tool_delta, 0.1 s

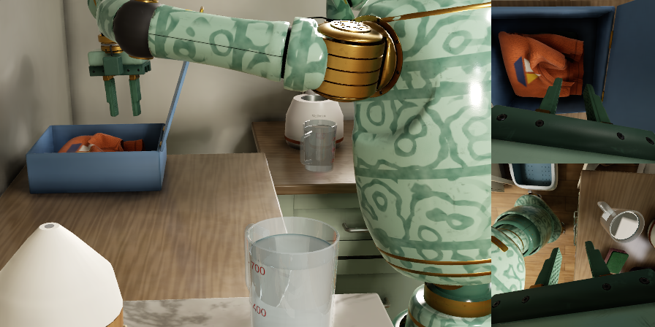R 196 311 1455, 0 100 0, -33 0 94, 40. L -242 322 1362, 6 100 0, 98 -6 -19, 36. Base. Camera 460, 0 31 95, 100 0 0

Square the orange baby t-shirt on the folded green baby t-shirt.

R500500500 L502497500500500515500 B500500500
